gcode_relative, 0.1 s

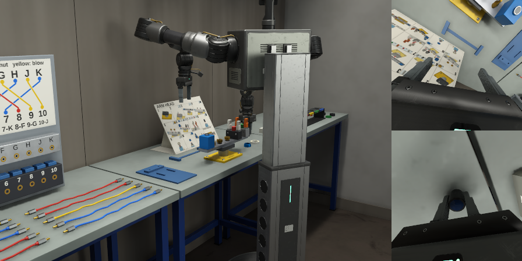R 609 -202 21, 0 0 -100, 22 -98 0, 33. L 390 300 302, 0 0 -100, -76 65 0, 110. Base. Camera -1653 1040 613, 91 -36 -22, -37 -93 -1

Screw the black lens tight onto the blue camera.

T1 G91 G1 X-0.8 Y0.4 Z8.0 A0.0 B0.0 C0.0 S0.0
